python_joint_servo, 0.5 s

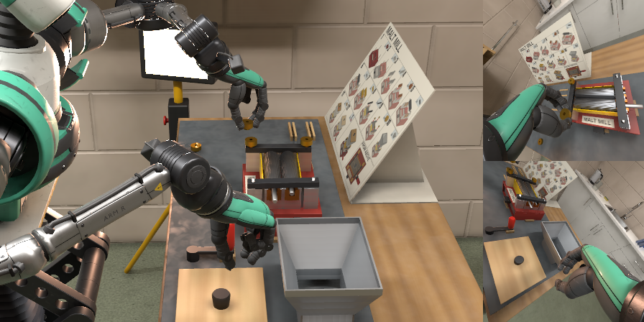R joints -25 82 42 132 88 -63 3, 415 -269 203, 0 0 -100, 82 57 0, 18, tips 15 31 124, 23 63 125, 6 64 125, -10 40 66, -21 39 60. L joints 95 54 -79 132 57 -108 102, 445 175 207, -1 0 -100, -84 -55 1, 16, tips 15 -32 124, 24 -62 126, 5 -64 125, -10 -43 56, -22 -42 51. Torso joints 215. Base. Camera 385 -1152 858, 3 87 -49, 100 -4 0
right.servo_j([-0.433, 1.432, 0.733, 2.307, 1.545, -1.105, 0.054])
right.gripper.move(0.018)
right.move_thumb(0.015, 0.031, 0.124)
right.move_index(0.023, 0.063, 0.125)
right.move_middle(0.006, 0.064, 0.125)
right.move_ring(-0.010, 0.040, 0.066)
right.move_little(-0.021, 0.039, 0.060)
left.servo_j([1.655, 0.948, -1.382, 2.299, 0.995, -1.885, 1.788])
left.gripper.move(0.016)
left.move_thumb(0.015, -0.032, 0.124)
left.move_index(0.024, -0.062, 0.126)
left.move_middle(0.005, -0.064, 0.125)
left.move_ring(-0.010, -0.043, 0.056)
left.move_little(-0.022, -0.042, 0.051)
torso.move(0.215)
base.move(0.000, 0.000, 0.000)

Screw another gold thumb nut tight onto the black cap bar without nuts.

right.servo_j([-0.433, 1.431, 0.733, 2.308, 1.544, -1.105, 0.055])
right.move_little(-0.022, 0.039, 0.060)
left.servo_j([1.891, 0.495, -1.698, 2.017, 1.214, -1.915, 2.298])
left.gripper.move(0.002)
left.move_thumb(0.017, -0.050, 0.118)
left.move_index(0.022, -0.052, 0.122)
left.move_middle(0.006, -0.056, 0.122)
left.move_little(-0.021, -0.041, 0.052)
